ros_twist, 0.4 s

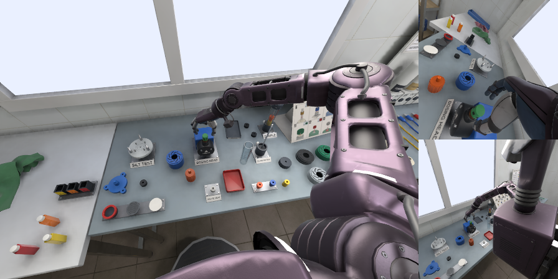R 506 -131 156, -1 1 -100, 50 86 0, 51, tips 13 8 105, 20 71 105, 5 71 105, -8 33 56, -18 33 50. Base. Head -18 52. Camera 123 -26 619, 58 -19 -79, -31 -95 0

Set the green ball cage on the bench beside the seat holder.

twist: {linear: {x: -0.002, y: 0.001, z: -0.034}, angular: {x: 0.00, y: 0.00, z: 0.00}}
gripper: {position: 0.044}
thumb: {thumb_x: 0.000, thumb_y: 0.009, thumb_z: 0.000}
index: {index_x: 0.000, index_y: -0.013, index_z: 0.000}
middle: {middle_x: 0.000, middle_y: -0.013, middle_z: 0.000}
ring: {ring_x: 0.000, ring_y: 0.000, ring_z: 0.000}
little: {little_x: 0.000, little_y: 0.000, little_z: 0.000}
cmd_vel: {linear: {x: 0.000, y: 0.000}, angular: {z: 0.000}}
head: {pan: 0.00, tilt: 0.00}
